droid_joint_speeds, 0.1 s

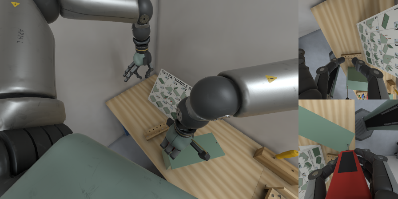R joints 117 9 -98 134 -69 17 59, 292 3 323, -1 0 -100, -93 38 1, 35, tips 0 -27 144, 23 24 146, 0 26 146, -23 23 146. L joints 127 37 -127 94 -76 28 -87, 562 281 378, -1 0 -100, 67 -74 0, 16, tips 0 18 145, 23 -102 129, 0 -16 147, -23 -102 129. Torso joints 852. Base. Camera 123 35 774, 58 27 -77, 43 -90 0

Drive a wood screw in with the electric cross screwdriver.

[0.00, -0.01, 0.00, -0.01, 0.00, 0.00, 0.00, 0.84, 0.000, 0.000, 0.000, 0.000, 0.000, 0.000, 0.000, 0.000, 0.000, 0.000, 0.000, 0.000, 0.00, 0.00, 0.00, 0.00, 0.00, 0.00, 0.00, 0.87, 0.000, 0.000, 0.000, 0.000, 0.000, 0.000, 0.000, 0.000, 0.000, 0.000, 0.000, 0.000, 0.000, 0.000, 0.000, 0.00]
